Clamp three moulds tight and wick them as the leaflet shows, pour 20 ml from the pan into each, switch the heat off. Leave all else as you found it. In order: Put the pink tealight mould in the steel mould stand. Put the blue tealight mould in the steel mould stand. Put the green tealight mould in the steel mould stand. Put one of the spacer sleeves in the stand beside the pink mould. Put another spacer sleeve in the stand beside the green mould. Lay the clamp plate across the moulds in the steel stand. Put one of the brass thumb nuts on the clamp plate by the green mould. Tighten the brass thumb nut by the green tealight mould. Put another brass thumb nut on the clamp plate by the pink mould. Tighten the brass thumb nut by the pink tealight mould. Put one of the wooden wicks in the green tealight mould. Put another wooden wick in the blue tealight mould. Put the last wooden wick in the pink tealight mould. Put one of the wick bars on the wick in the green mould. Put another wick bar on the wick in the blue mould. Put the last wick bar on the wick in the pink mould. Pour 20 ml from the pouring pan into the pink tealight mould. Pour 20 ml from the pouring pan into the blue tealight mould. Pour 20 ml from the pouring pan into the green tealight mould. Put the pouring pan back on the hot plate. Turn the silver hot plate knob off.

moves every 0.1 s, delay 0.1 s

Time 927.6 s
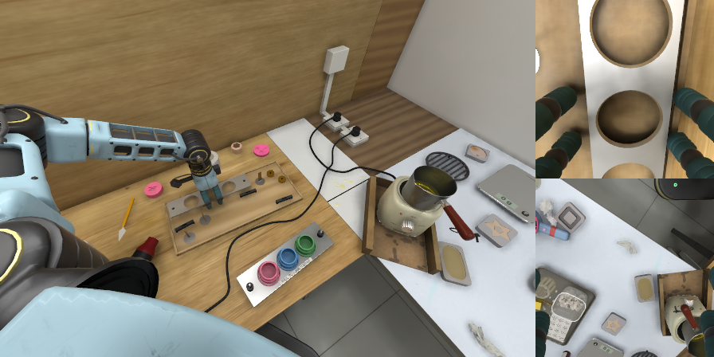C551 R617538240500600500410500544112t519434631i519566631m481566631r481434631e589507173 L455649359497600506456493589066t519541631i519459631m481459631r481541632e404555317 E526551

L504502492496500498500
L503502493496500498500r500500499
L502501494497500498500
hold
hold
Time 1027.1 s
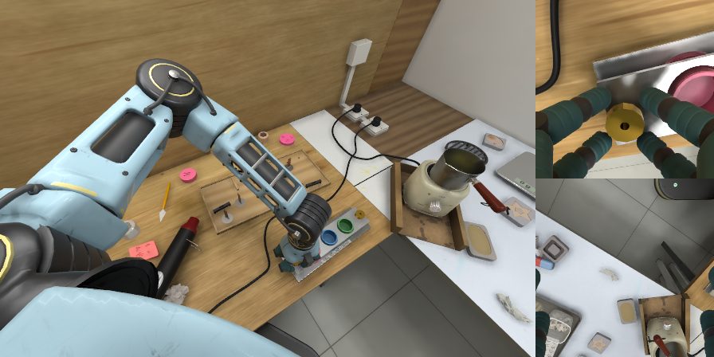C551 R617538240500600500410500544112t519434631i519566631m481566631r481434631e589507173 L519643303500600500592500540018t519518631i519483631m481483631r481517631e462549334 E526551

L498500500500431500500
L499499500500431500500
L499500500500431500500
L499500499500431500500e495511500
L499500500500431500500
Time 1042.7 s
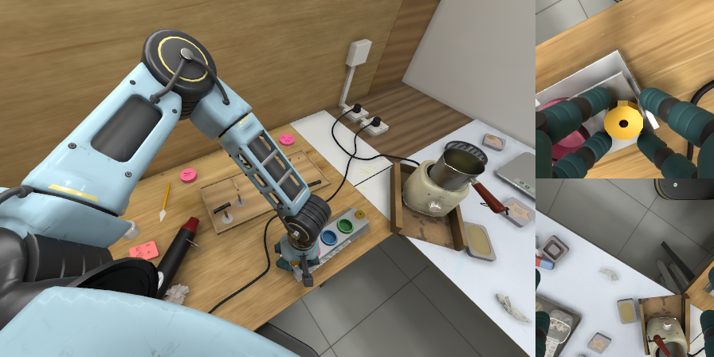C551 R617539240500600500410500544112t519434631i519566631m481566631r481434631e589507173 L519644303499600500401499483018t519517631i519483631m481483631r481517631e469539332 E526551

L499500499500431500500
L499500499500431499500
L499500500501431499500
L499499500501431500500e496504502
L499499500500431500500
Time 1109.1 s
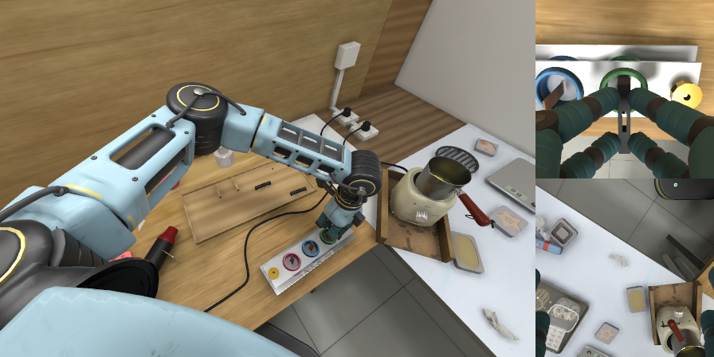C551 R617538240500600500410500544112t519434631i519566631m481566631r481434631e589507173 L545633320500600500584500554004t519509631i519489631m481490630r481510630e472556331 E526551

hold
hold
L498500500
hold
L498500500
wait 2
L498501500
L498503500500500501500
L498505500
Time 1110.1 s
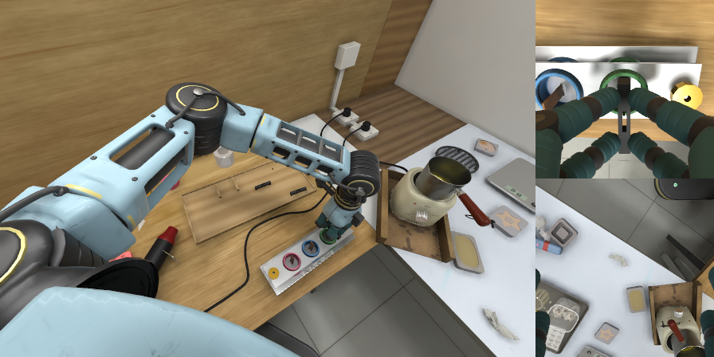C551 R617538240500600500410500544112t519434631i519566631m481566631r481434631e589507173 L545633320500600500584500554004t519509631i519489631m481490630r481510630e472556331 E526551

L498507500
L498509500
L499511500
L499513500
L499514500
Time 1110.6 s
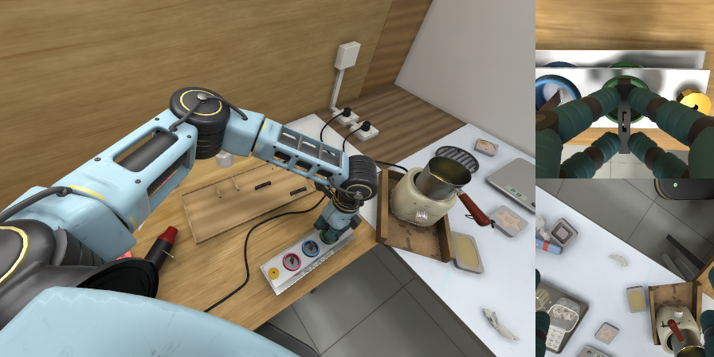C551 R617538240500600500410500544112t519434631i519566631m481566631r481434631e589507173 L544637320499600500584501554004t519509631i519489631m481490630r481510630e473558331 E526551

L499513499
L499509499
L499505500
hold
hold
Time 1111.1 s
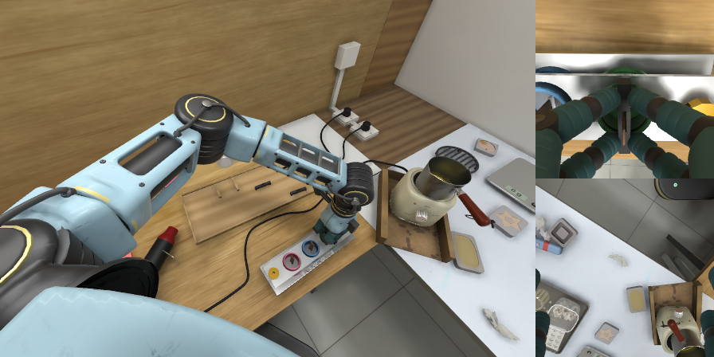C551 R617538240500600500410500544112t519434631i519566631m481566631r481434631e589507173 L544642320499600500584501554004t519509631i519489631m481490630r481510630e473560330 E526551

hold
Lt500496499i500507498m500506498r500494498
Lt500499500i500499500m500499500r500499500
Lt500502500i500498500m500498500r500502500
Lt500504500i500496500m500496500r500504500
Lt500505500i500496500m500496500r500505500
Lt500504500i500496500m500497500
Lt500504500i500496500m500499500r500503500
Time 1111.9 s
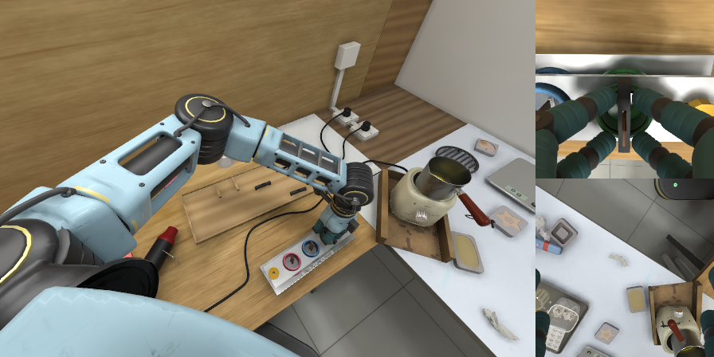C551 R617538240500600500410500544112t519434631i519566631m481566631r481434631e589507173 L544642320499600500584501554011t519513631i519486631m481485631r481514631e473560330 E526551

Lm500501500
L499499499r500502500
L499497499
L498491500500499500500t500499500i500501500
L496482503500497500500t500500501i500501500m500499500r500500501
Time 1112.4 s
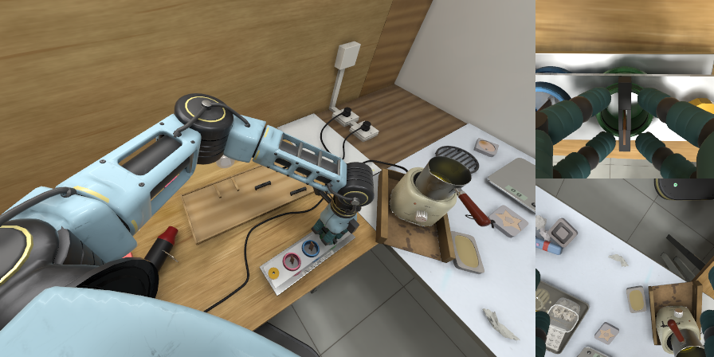C551 R617538240500600500410500544112t519434631i519566631m481566631r481434631e589507173 L544641320499600500584501554017t519516631i519483631m481486631r481516631e473560330 E526551

L490474508500493500500t500501500
L483468515500487500500t500501500m500498500
L475467525500479500500
L467470533499471500500
L461476539499466500500
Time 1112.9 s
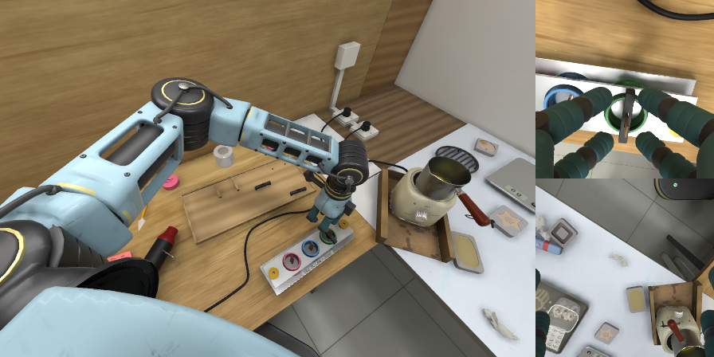C551 R617538240500600500410500544112t519434631i519566631m481566631r481434631e589507173 L538630326500600500573500568017t519517631i519484631m481484631r481516631e467555333 E526551

L458483542500464500500
L457490543500463500500
L457495543500462500500
L457500543500462501500
L457503543500462501500e471498498
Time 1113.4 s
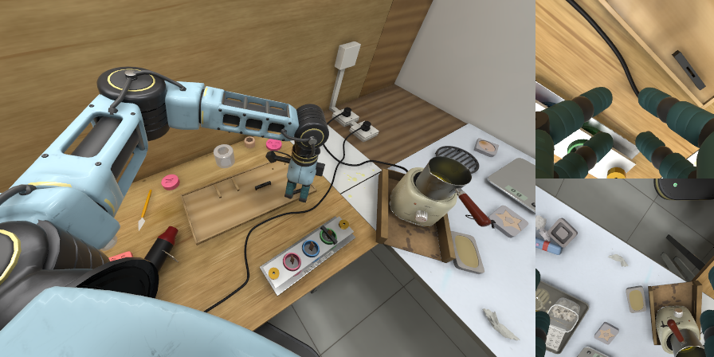C551 R617538240500600500410500544112t519434631i519566631m481566631r481434631e589507173 L521624345501600499527500596017t519517631i519484631m481484631r481516632e449551335 E526551

L457509543500463501500
L457515542500463500500
L460520539501466501500
L466523533501471501500
L474521525501478501500
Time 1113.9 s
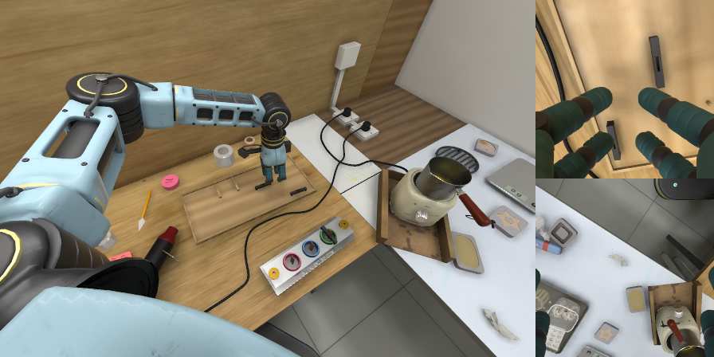C551 R617538240500600500410500544112t519434631i519566631m481566631r481434631e589507173 L504630363500600499474501597017t519517631i519484631m481484631r481516632e437552334 E526551

L483517515501486500500
L491511508501492500500
hold
hold
hold
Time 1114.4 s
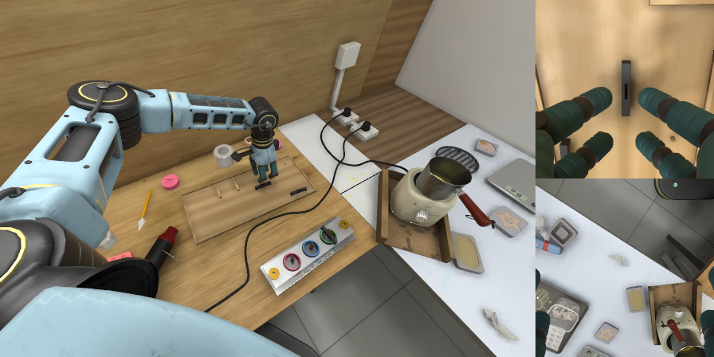C551 R617538240500600500410500544112t519434631i519566631m481566631r481434631e589507173 L499636369500600500458500591017t519517631i519484631m481484631r481516632e435555333 E526551

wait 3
L500499499
hold
hold
L499504499
L498510500
L497520500
L497526500
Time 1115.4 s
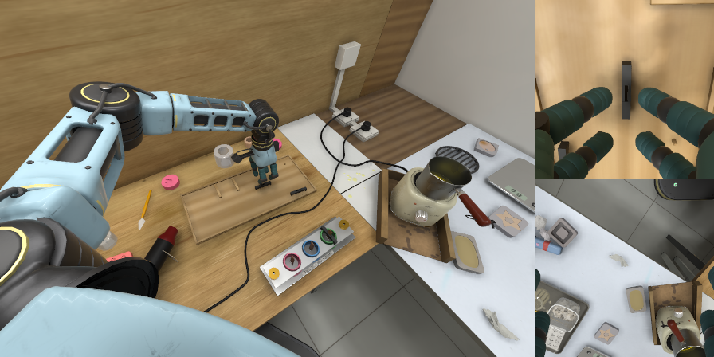C551 R617538240500600500410500544112t519434631i519566631m481566631r481434631e589507173 L499638369500600500458500591017t519517631i519484631m481484631r481516632e435556333 E526551

L498527500
L499524499
L500517499
L499511499
hold
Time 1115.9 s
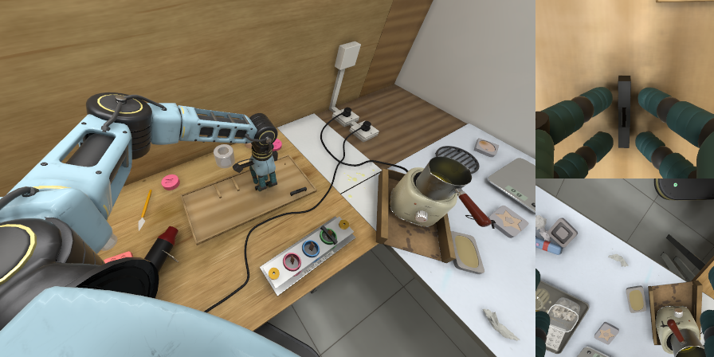C551 R617538240500600500410500544112t519434631i519566631m481566631r481434631e589507173 L498648369500600500458500591017t519517631i519484631m481484631r481516632e438561333 E526551

hold
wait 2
Lt500495500i500505500m500504500r500494499
hold
Lt500495500i500505500r500494500
Lt500495500i500505500m500504500r500495500
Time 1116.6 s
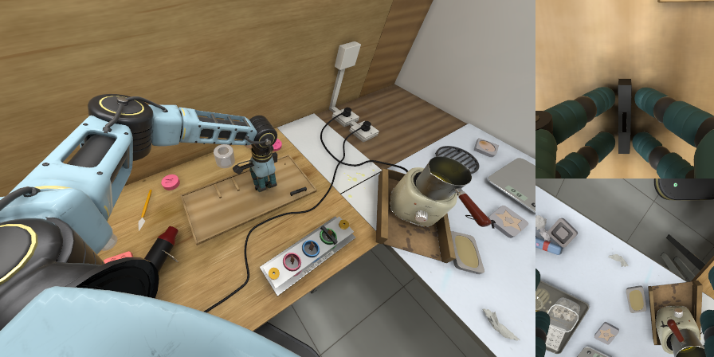C551 R617538240500600500410500544112t519434631i519566631m481566631r481434631e589507173 L498649369500600500458500591009t519513631i519487631m481487631r481512631e438561333 E526551

Lt500495500i500505500m500504500r500495500
Lt500499499i500502499m500501499r500498499
Lt500496498i500508497m500506498r500493497
Lt500493496i500512494m500511495r500489494
Lt500492496i500514493m500513494r500488494
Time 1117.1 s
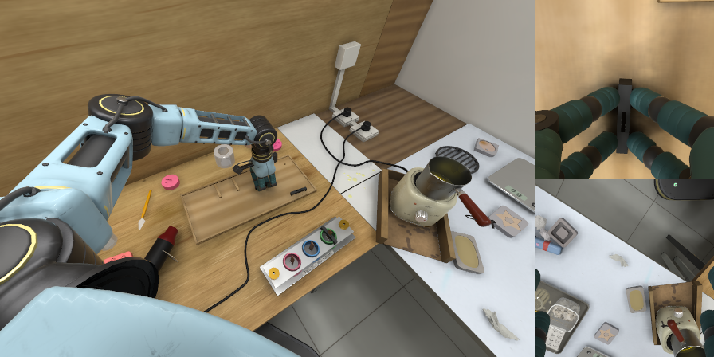C551 R617538240500600500410500544112t519434631i519566631m481566631r481434631e589507173 L498649369500600500458500591005t519511631i519489631m481488631r481509631e438561333 E526551

Li500513494
Lm500512495
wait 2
L500497500
L500493500
L500483499
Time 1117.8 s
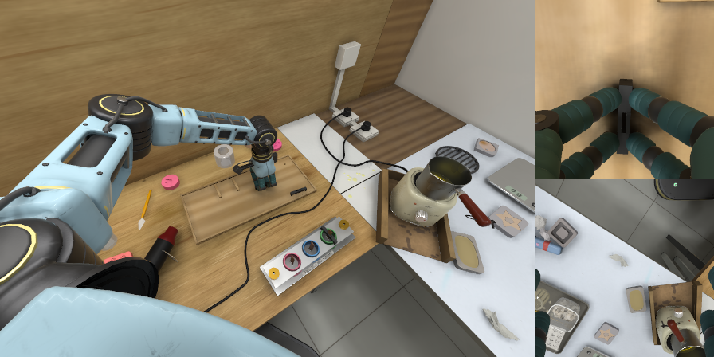C551 R617538240500600500410500544112t519434631i519566631m481566631r481434631e589507173 L498649369500600500458500591004t519510630i519490631m481489630r481509631e438561333 E526551

L500473498500501500500
L502461493500504500500
L507454487500509500500e492478500
L514455475499518500500e494477500
L520460464499526500500
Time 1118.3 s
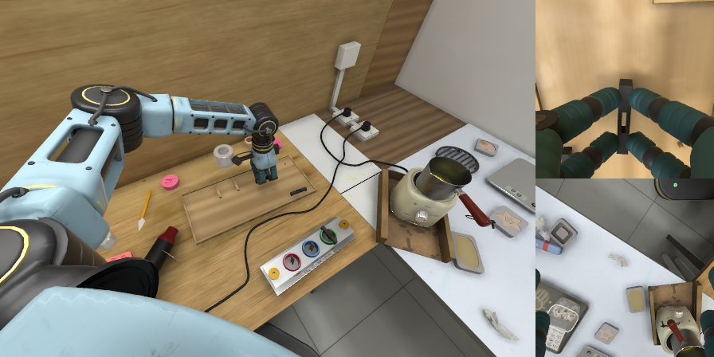C551 R617538240500600500410500544112t519434631i519566631m481566631r481434631e589507173 L499637367500600501462500592004t519510630i519490631m481489630r481509631e435556333 E526551

L526469454499533500500
L529477448500537500500
L531486445500539501500
L531493444499539501500
L531498444499539500500
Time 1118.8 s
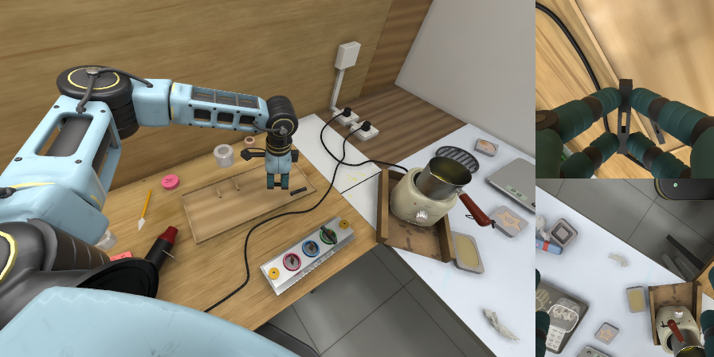C551 R617538240500600500410500544112t519434631i519566631m481566631r481434631e589507173 L511623346500600501513499599004t519510630i519490631m481489630r481509631e439550334 E526551

L531502445499539500500
L531508445499540500500
L531514445499539500500
L528519449499536499500e539508499
L524521456499531499500
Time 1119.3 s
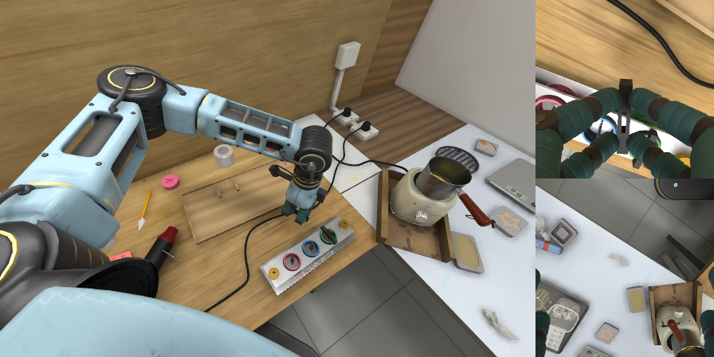C551 R617538240500600500410500544112t519434631i519566631m481566631r481434631e589507173 L524625325499600500561500579004t519510630i519490631m481489630r481509631e451551335 E526551

L517518467500523499500
L511514478500515499500
L505507488500508499500
L501503495
hold
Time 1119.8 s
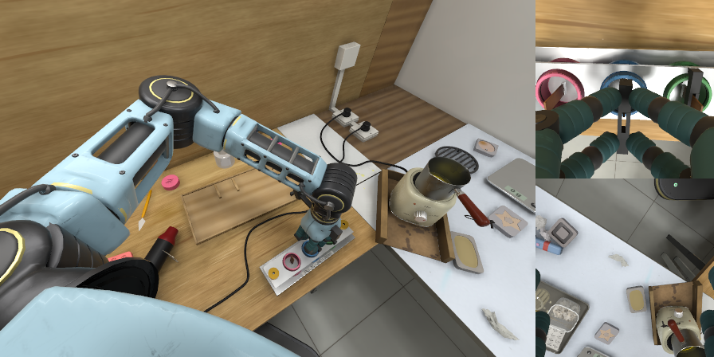C551 R617538240500600500410500544112t519434631i519566631m481566631r481434631e589507173 L531633312500600500584500555004t519510630i519490631m481489630r481509631e462555334 E526551

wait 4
L498500500
hold
hold
hold
L499501500499499500500
L499504501499497500500
L499506501
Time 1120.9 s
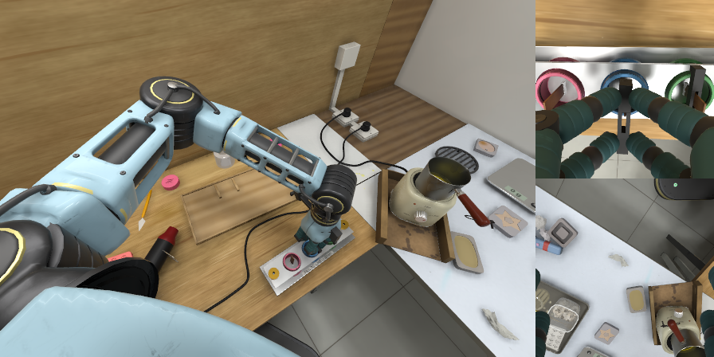C551 R617538240500600500410500544112t519434631i519566631m481566631r481434631e589507173 L531633311500600500584500555004t519510630i519490631m481489630r481509631e462555334 E526551

L499508501500497500500
L499509500
L498511499
L498513499
L499514499
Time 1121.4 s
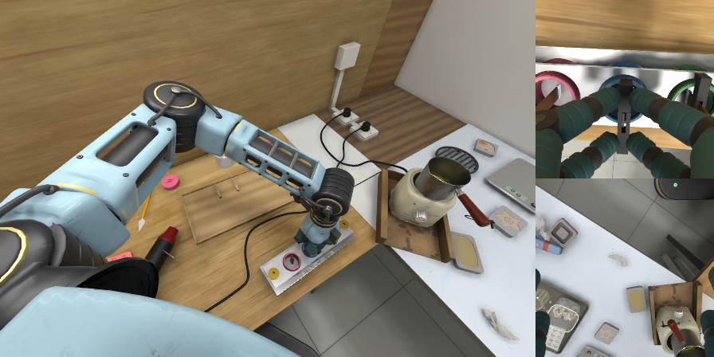C551 R617538240500600500410500544112t519434631i519566631m481566631r481434631e589507173 L531637312500600499582501557004t519510630i519490631m481489630r481509631e462557334 E526551

L499513500
L499510500
hold
hold
hold
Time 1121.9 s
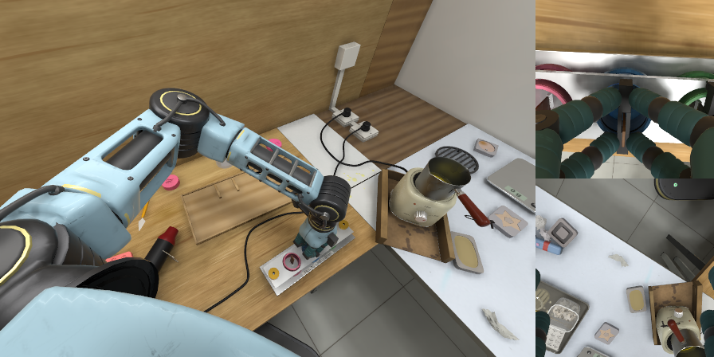C551 R617538240500600500410500544112t519434631i519566631m481566631r481434631e589507173 L531642312500600499582501557004t519510630i519490631m481489630r481509631e463560333 E526551

L499501500t500495498i500510496m500509496r500491496
Lt500498500i500503499m500503499r500497499
Lt500501500i500499500m500499500r500501500
Lt500503500i500496500m500497500r500503500
Lt500504500i500496500m500496500r500504500
hold
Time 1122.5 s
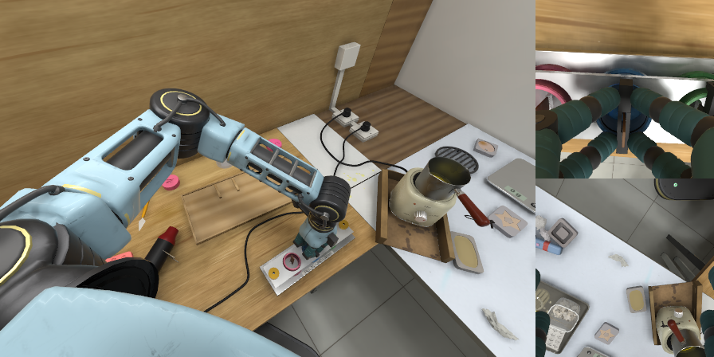C551 R617538240500600500410500544112t519434631i519566631m481566631r481434631e589507173 L531642312500600499582501557007t519512631i519489631m481486631r481510631e463560334 E526551

Lt500503500i500497500
Lt500503500i500497500r500503500
L499500499i500497501r500503501
L499498499t500501500i500497501r500504501
L499494500t500499500i500497501
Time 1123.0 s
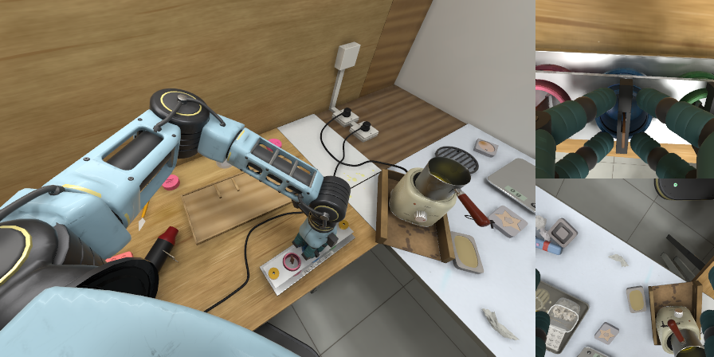C551 R617538240500600500410500544112t519434631i519566631m481566631r481434631e589507173 L531642312500600499582501557014t519516630i519486630m481484630r481513630e463560334 E526551

L498485503500498500500m500501500
L498476507500494500500t500500501r500502500
L498470516500487500500m500500501
L498468527500479500500
L496470538500471500500t500501500
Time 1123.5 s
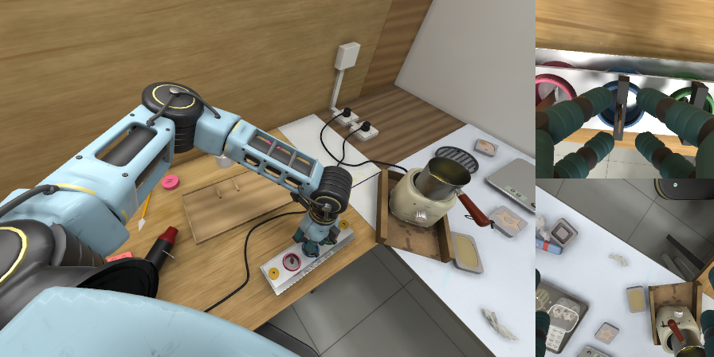C551 R617538240500600500410500544112t519434631i519566631m481566631r481434631e589507173 L531635314500600499578500563016t519516631i519484631m481484631r481516631e461556334 E526551

L496475546500465500500
L496482550500462500500
L496488552500461500500
L496495552501460500500e498496501
L495503552501460500500
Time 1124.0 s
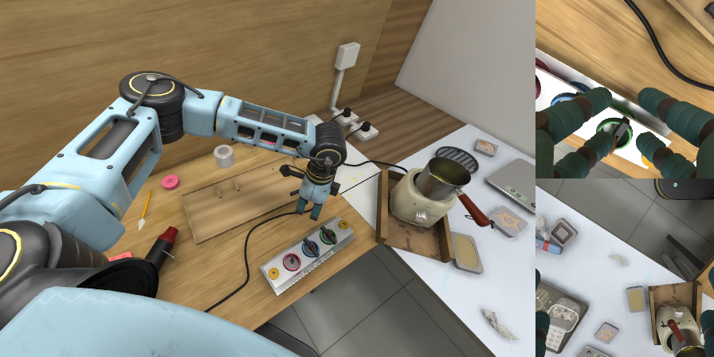C551 R617538240500600500410500544112t519434631i519566631m481566631r481434631e589507173 L530626333500600499539501592017t519516631i519484631m481484631r481516631e455553335 E526551

L495511552501460500500
L496516551501461500500
L496520545501465501500
L496522537501471501500
L497519526501480500500
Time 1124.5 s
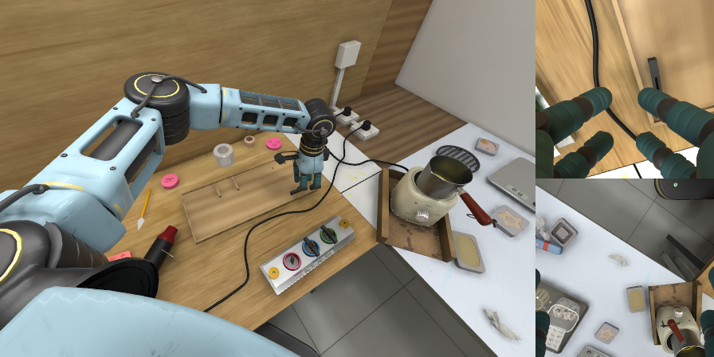C551 R617537240500600500410500544112t519434631i519566631m481566631r481434631e589506173 L529629355500600499481501598017t519517631i519484631m481484631r481517631e458554335 E526551

L498514516501488500500
L498509507501494500500
hold
hold
hold
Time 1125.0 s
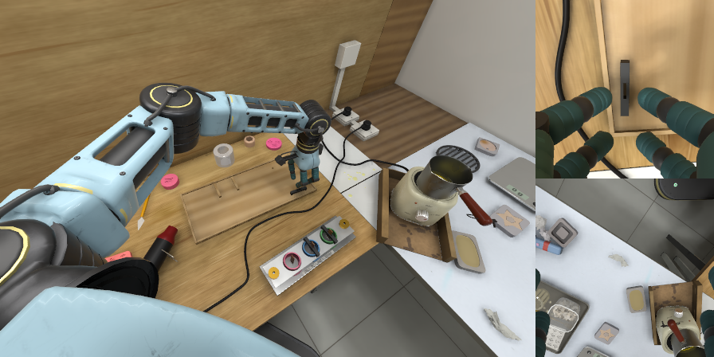C551 R617537240500600500410500544112t519434631i519566631m481566631r481434631e589506173 L528635363499600499462501593017t519517631i519484631m481484631r481517631e461557334 E526551

hold
Re501495499 L498504499t500495500i500505500m500506500r500495500
L498508499
L498513499t500495500i500505500m500506500
L498516499t500495500i500505500m500506500r500495500
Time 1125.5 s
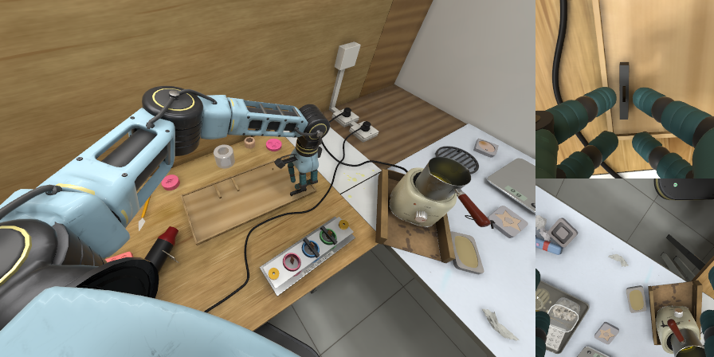C551 R617538240500600500410500544112t519434631i519566631m481566631r481434631e589507173 L528638363499600499462500593009t519512631i519487631m481488631r481513631e461559334 E526551

L498516499t500495500i500505500m500506500r500495500
L499516499t500495500i500505500m500506500r500495500
L499515499501500499500t500495500i500505500r500495500
L499514500t500499500i500502500m500503499r500499500
L498511499t500495498i500507497m500508496r500493497
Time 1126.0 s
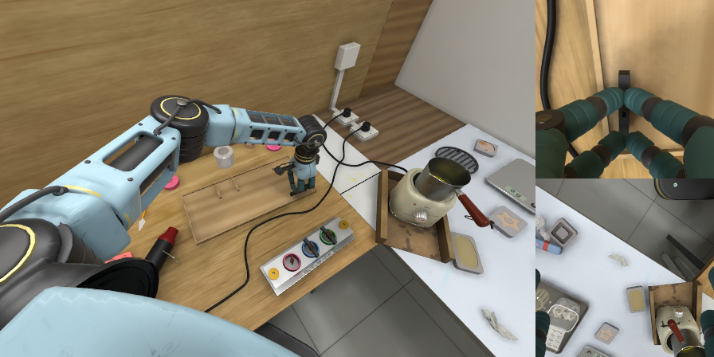C551 R617538240500600500410500544112t519434631i519566631m481566631r481434631e589507173 L528645362500600500462500593000t519506632i519492632m481494632r481508632e462562333 E526551

L499508500i500507497m500507497
hold
L499502500r500494498
L497502500t500494498i500509496m500509496r500491496
L495502502
